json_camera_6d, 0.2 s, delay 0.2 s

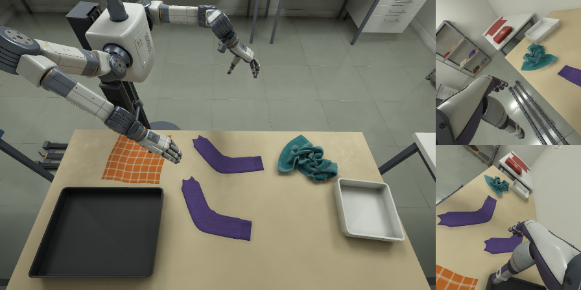R -207 30 865, -1 54 84, 99 14 -7, 96, tips 15 -12 123, 21 106 124, 4 106 125, -13 107 122, -28 104 102. L 110 -322 991, -2 54 84, -99 -14 7, 96, tips 15 12 123, 21 -106 124, 4 -106 125, -13 -107 122, -28 -104 102. Base. Camera 992, 2 -54 -84
{"right": {"position": [-0.207, 0.030, 0.865], "rotation": [0.152, -0.831, 0.535, 0.988, 0.136, -0.070], "gripper": 0.096, "thumb": [0.015, -0.012, 0.123], "index": [0.021, 0.106, 0.124], "middle": [0.004, 0.106, 0.125], "ring": [-0.013, 0.107, 0.122], "little": [-0.028, 0.104, 0.102]}, "left": {"position": [0.110, -0.322, 0.991], "rotation": [-0.152, 0.831, -0.535, -0.988, -0.137, 0.067], "gripper": 0.096, "thumb": [0.015, 0.012, 0.123], "index": [0.021, -0.106, 0.124], "middle": [0.004, -0.106, 0.125], "ring": [-0.013, -0.107, 0.122], "little": [-0.028, -0.104, 0.102]}, "base": [0.000, 0.000, 0.000]}

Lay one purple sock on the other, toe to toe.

{"right": {"position": [-0.206, 0.030, 0.865], "rotation": [0.152, -0.831, 0.535, 0.988, 0.137, -0.068], "gripper": 0.096, "thumb": [0.015, -0.012, 0.123], "index": [0.021, 0.106, 0.124], "middle": [0.004, 0.106, 0.125], "ring": [-0.013, 0.107, 0.122], "little": [-0.028, 0.104, 0.102]}, "left": {"position": [0.111, -0.321, 0.991], "rotation": [-0.152, 0.831, -0.536, -0.988, -0.138, 0.067], "gripper": 0.096, "thumb": [0.015, 0.012, 0.123], "index": [0.021, -0.106, 0.124], "middle": [0.004, -0.106, 0.125], "ring": [-0.013, -0.107, 0.122], "little": [-0.028, -0.104, 0.102]}, "base": [0.054, 0.007, -0.186]}
